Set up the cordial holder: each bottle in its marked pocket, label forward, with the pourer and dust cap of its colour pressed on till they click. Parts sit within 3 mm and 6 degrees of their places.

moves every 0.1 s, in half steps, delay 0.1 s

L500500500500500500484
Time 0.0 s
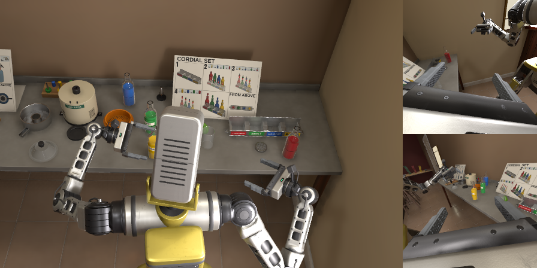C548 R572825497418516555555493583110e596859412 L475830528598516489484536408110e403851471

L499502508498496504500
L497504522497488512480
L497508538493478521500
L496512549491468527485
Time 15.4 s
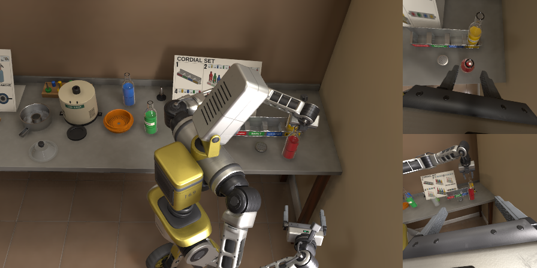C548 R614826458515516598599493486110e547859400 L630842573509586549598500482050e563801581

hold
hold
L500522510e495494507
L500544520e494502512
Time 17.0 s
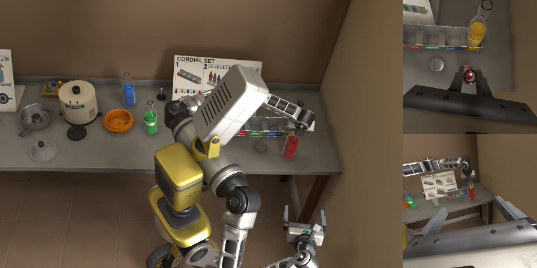C548 R614825458515516598599493486110e547859400 L631858581508586550599500483026e561807585

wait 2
L499478498
L497452500498504501500
L497418502500518500500
L491396502502536499500
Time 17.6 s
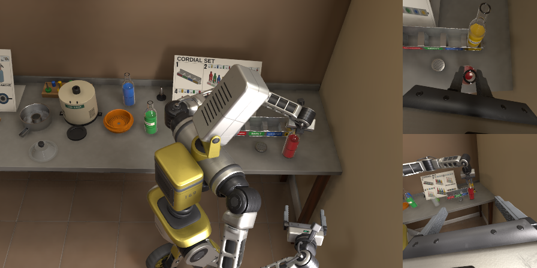C548 R614826458515516598599493486110e547859400 L631854581509587549598501481027e561805585

L478390505500550497500
L465400507499556498500
L453416511500560500500
L443430512500560500500
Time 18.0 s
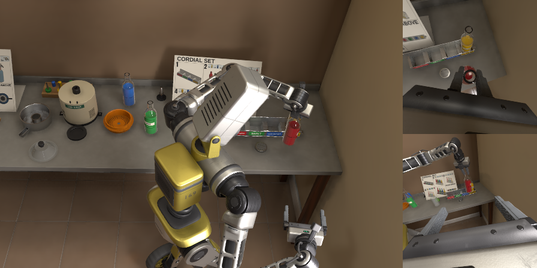C548 R614825458515516598599493486110e547859400 L626832582525587543586500450027e551794596

L431444513500560500500
L427458514500562500500
L423474515500562500500
L420484515500560500500
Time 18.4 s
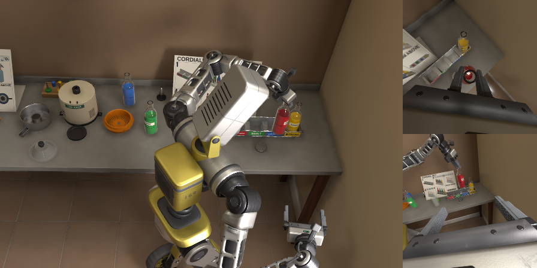C548 R614825458515516598599493486110e547859400 L612820585542587527555500416027e532791609

L417496514500560500500
L414506514500562500500
L414520514500562500500
L417532514499560498500
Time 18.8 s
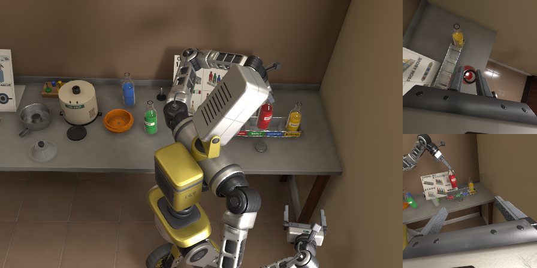C548 R614825458515516598599493486110e547859400 L594819588549587506512500401027e508797618

L421550513499560498500
L424562514500560500500
L430570514501556502500
L441570519501550502500
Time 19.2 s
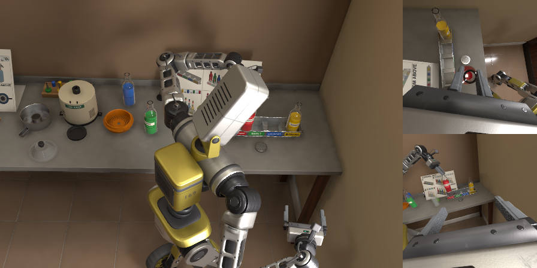C548 R614825458515516598599493486110e547859400 L577830591548586483467500405027e484804617

L460554521501534502500
L478534520500518500500
L491514512
L497504505
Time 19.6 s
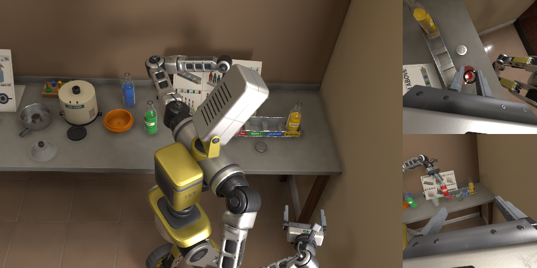C548 R614825458515516598599493486110e547859400 L568842595542586472444500417027e474806614

hold
hold
L511498517
L523502535500502500500
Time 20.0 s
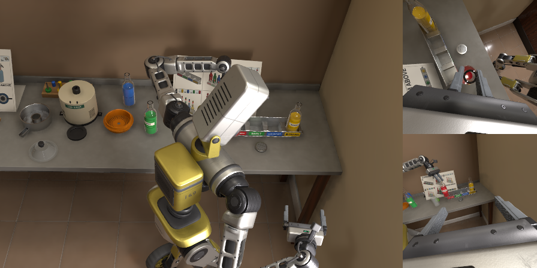C548 R614825458515516598599493486110e547859400 L568843596542586471443500418027e473807614

L526504553
L525504561e527500509
L519510556e523496507
L512520544
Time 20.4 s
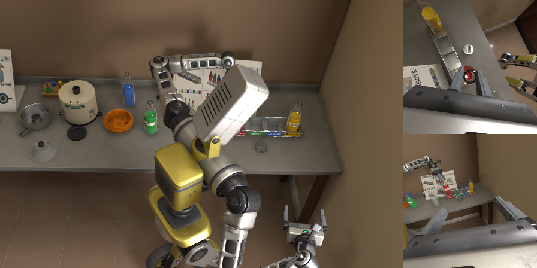C548 R614825458515516598599493486110e547859400 L572844605541586471443500418027e479807616

L504532525
L501540507
L499540498
L499534498
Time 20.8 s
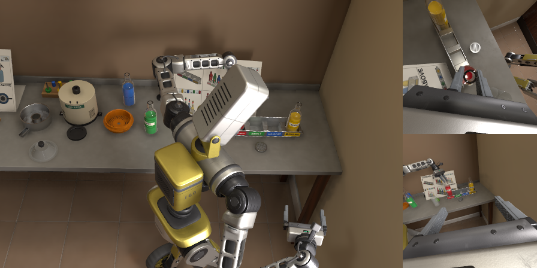C548 R614825458515516598599493486110e547859400 L574851612542586471443500418027e481808616

L499524498
L500516500
L498508501
L498502501
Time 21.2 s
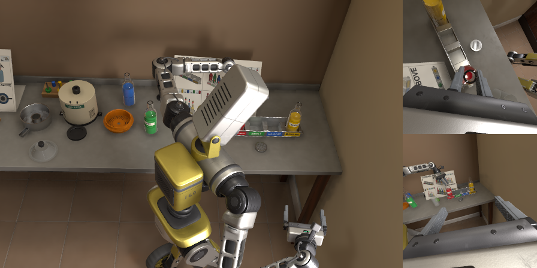C548 R614825458515516598599493486110e547859400 L574857612541586471443500418027e480810616

hold
hold
L500502500501500502524
L500500500
hold
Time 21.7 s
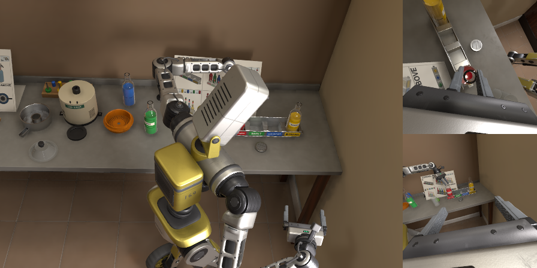C548 R614825458515516598599493486110e547859400 L574857612541586471443500418029e480810616

L498494501
L489476506
L476458514500498500500
L455444523500488500500
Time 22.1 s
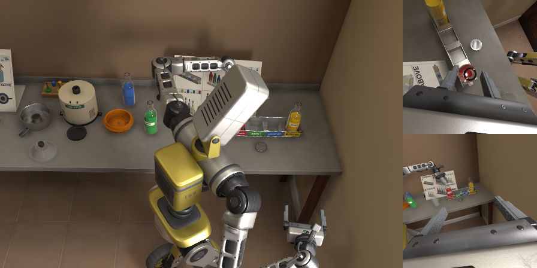C548 R614826458515516598599493486110e547859400 L573854613541587472443500418051e480809616

L432444530500476500500
L415458534500458500500
L406478533498442501500
L407490530500436500500
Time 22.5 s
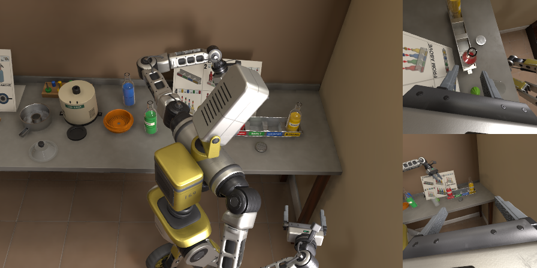C548 R614825458515516598599493486110e547859400 L557844620547587482464500407051e466805611

L410496528500436500500
L413496528500436500500
L414496527500436500500e432484429
L416496526500436500500e444488432
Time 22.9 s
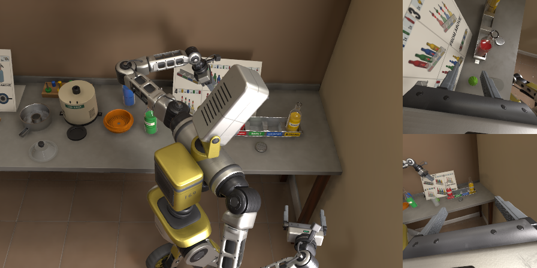C548 R614825458515516598599493486110e547859400 L537843626550586507513500401051e446800596

L419496526500436500500e455484436
L419498526498436501500e464482442
L417496524498436501500e468484444
L417496524500436500500e474486447
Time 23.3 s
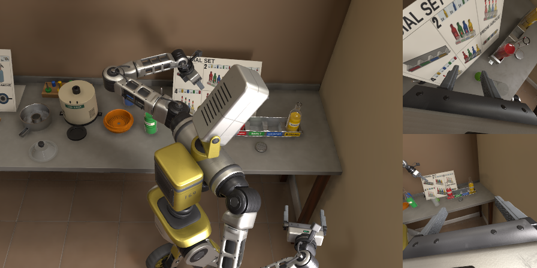C548 R614826458515516598599493486110e547859400 L519842632541587529558500418051e435797582

L419496523500436500500e477484452
L418498521500436500500e486484460
L415498521498436501500e487486464
L414496520498436501500
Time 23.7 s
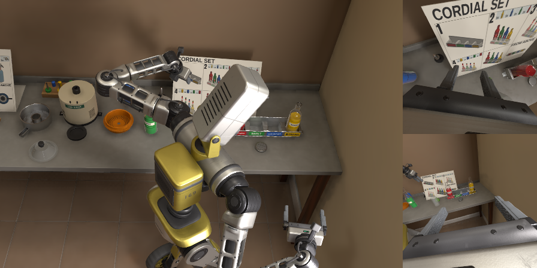C548 R614826458515516598599493486110e547859400 L501841636523586545589500455051e430794571

L414494520501434502500
L414496520501434502500
L411496519500436500500
L410496518500436500500e499492493
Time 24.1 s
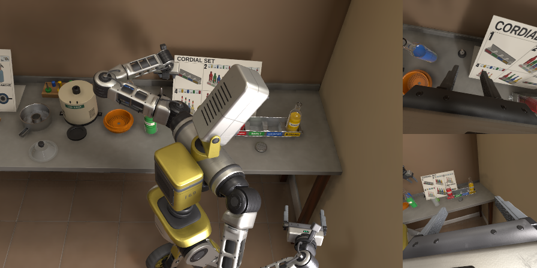C548 R614825458515516598599493486110e547859400 L485840640502586550600500496051e429790566

L407496517500436500500
L404496517500436500500
L400496518498436501500
L400500518498438501500
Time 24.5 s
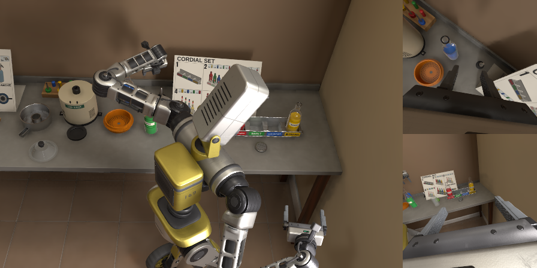C548 R614825458515516598599493486110e547859400 L464839644479587545590500543051e429788564

L407504517501446502500
L426510515501462502500
L451514513500480500500e501510507
L478512507
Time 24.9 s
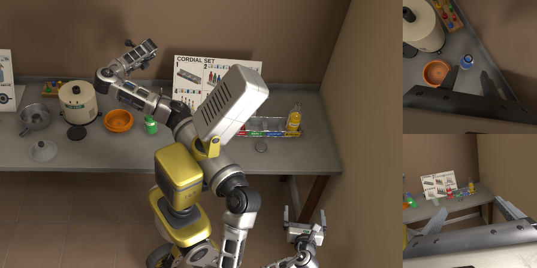C548 R614825458515516598599493486110e547859400 L443841648462587533565500576051e430786566

L494504502
L500498500501500502500
L500500500
hold
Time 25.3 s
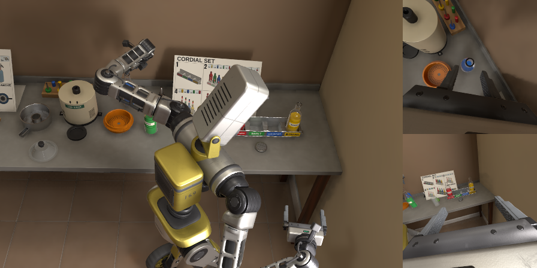C548 R614825458515516598599493486110e547859399 L441841649461586532564500577051e430787567

L498504501
L492520506
L483538514
L476552519
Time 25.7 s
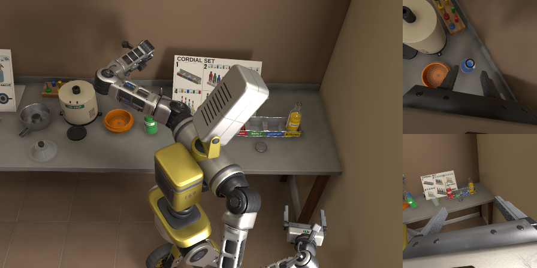C548 R614825458515516598599493486110e547859400 L440845649461586532564500577051e430788567

L475554520
L478550517
L483542514
L489526509
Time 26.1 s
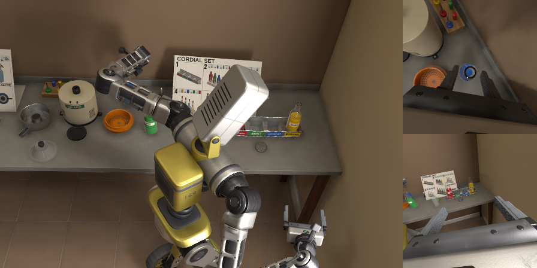C548 R614825458515516598599493486110e547859400 L436855653461586532564500577051e430790570

L497510505
L498502501
hold
hold
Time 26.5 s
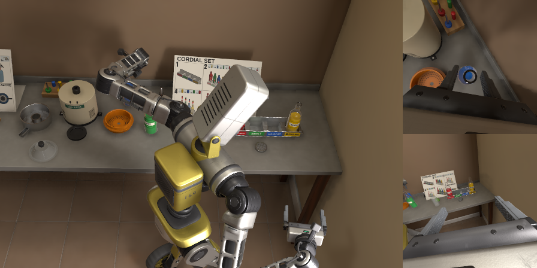C548 R614825458515516598599493486110e547859400 L434858654461586532564500577051e431791572

L500500500500500500460
L500500500500500500460
L500500500500500500460
L500500500500500500490
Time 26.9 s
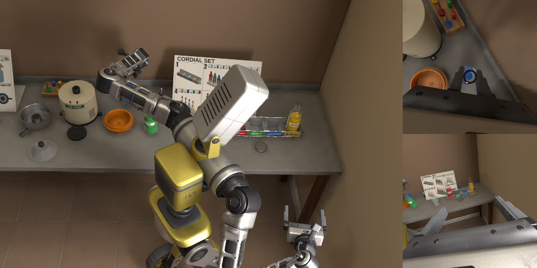C548 R614825458515516598599493486110e547859400 L434858654461586532564500577027e431791572

L500500500500500500490
L500500500500500500490
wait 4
L500478500
L502452499500504500500e497494490
L503422500500510500500e494490479
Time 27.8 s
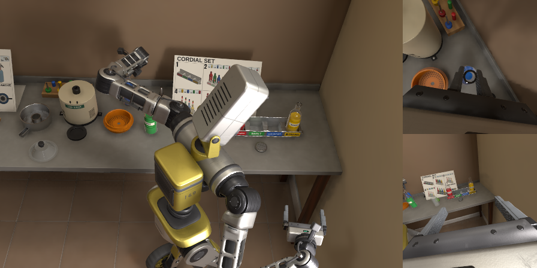C548 R614825458515516598599493486110e547859400 L434856655462587532565500576027e431791571

L507400499500518500500e493484472
L513386500500528500500
L522380498503536500500
L532380495503538500500
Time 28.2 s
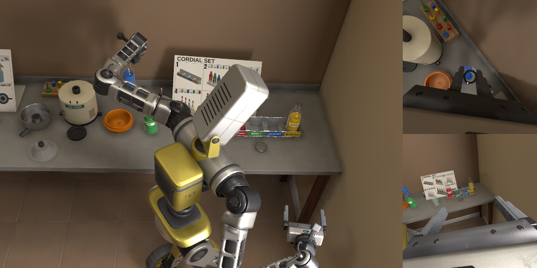C548 R614825458515516598599493486110e547859400 L436834654468587537577501564027e430787567

L544386491503540500500
L563400486503542500500e497508500
L582416479501544502500e497520512
L601444474502546499500e500514513
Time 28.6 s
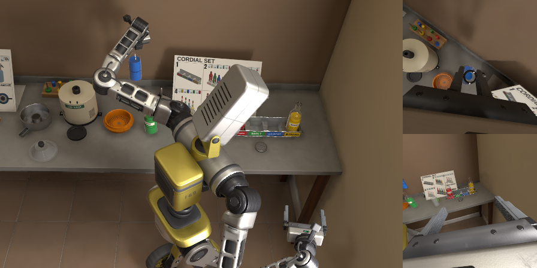C548 R614825458515516598599493486110e547859400 L448811652481587546593500538027e430784563

L615470468502548499500
L620488464500548500500
L622494465500548500500
L624498464502550499500
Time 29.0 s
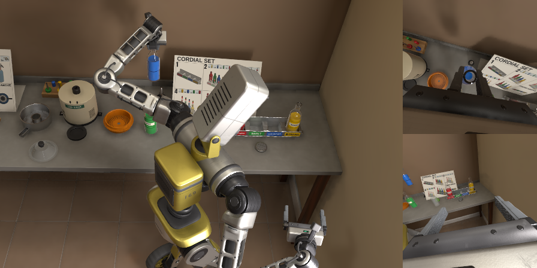C548 R614825458515516598599493486110e547859400 L472805645498587550600501503027e430786566

L624498464502552499500
L624498464499552498500e520512555
L624498461499552498500e528514565
L624498461502552499500e536512568
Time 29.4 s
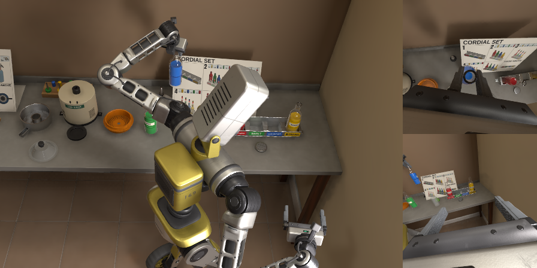C548 R614825458515516598599493486110e547859400 L498805637517587546594500465027e433788575

L623498459502552499500e545512574
L623498459500554500500e557516582
L620498459499554498500e573528590
L610496462499548498500
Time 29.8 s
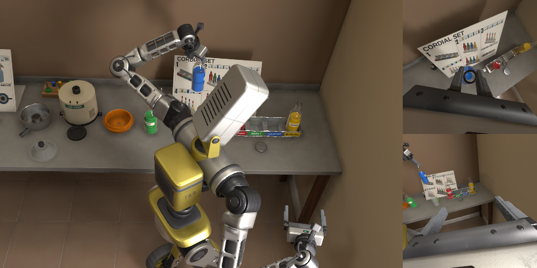C548 R614825458515516598599493486110e547859400 L525805628534587537573501431027e443791591

L600496465499544498500
L600498465499544498500e631578585
Re498496501 L610498462500548497500e642562567
L619496457500550497500e627526545
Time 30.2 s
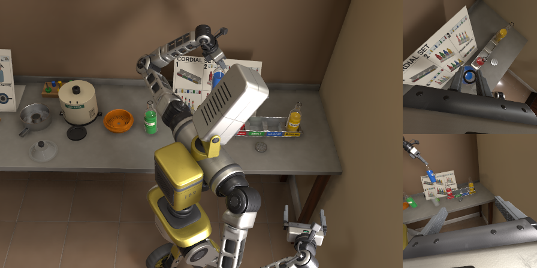C548 R614825458515516598599493486110e547859400 L548805620544587522545500411027e466804611

Re503504498 L619494454500552500500e609500526
L618492456500552500500e603490518
L615494455500550497500
L615496455500548497500
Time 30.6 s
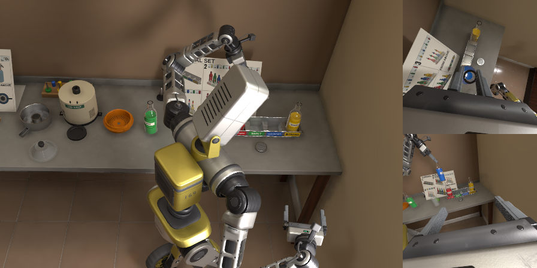C548 R614825458515516598599493486110e547859399 L573804611549587504507500400027e492806618

L613498457499548498500
L613504459499546498500
L612512461499544498500
L602534465499544498500
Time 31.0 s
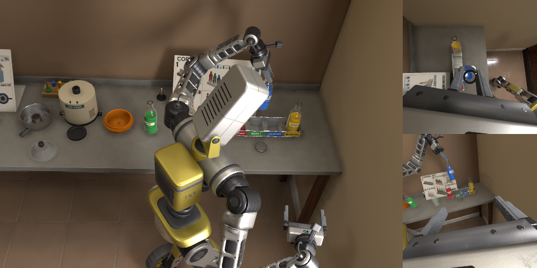C548 R614825458515516598599493486110e547859399 L598805602548587486472500404027e516806617

L587564472499542498500
L565590482499540498500
L544606491500538500500
L526608497500534500500
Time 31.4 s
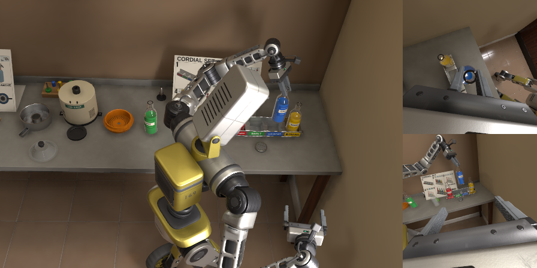C548 R614826458515516598599493486110e547859400 L616820596542586472443500417027e531810611

L512602503498528501500
L504582505497520500500
L500558503
L498532504500502500500
